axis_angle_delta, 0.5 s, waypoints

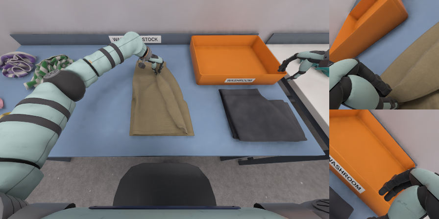R 513 -480 962, 0 0 -100, 100 0 0, 40, tips 13 13 105, 18 66 106, 3 65 105. L 661 35 837, 0 0 -100, -43 90 0, 1, tips 12 -28 106, 17 -41 105, 4 -41 106. Base. Head 0 49. Camera 178 -2 1274, 48 0 -87, 0 -100 0

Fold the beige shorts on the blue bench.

right position: 0.0 0.0 0.0; gripper: 3.9; thumb: 0.0 -0.1 0.0; index: 0.0 0.0 0.0; middle: 0.0 0.1 0.0
left position: 0.0 0.0 0.0; gripper: 7.1; thumb: 0.0 3.7 -0.2; index: 0.1 -4.3 0.1; middle: 0.0 -4.3 0.1
base: 0.0 0.0 0.0
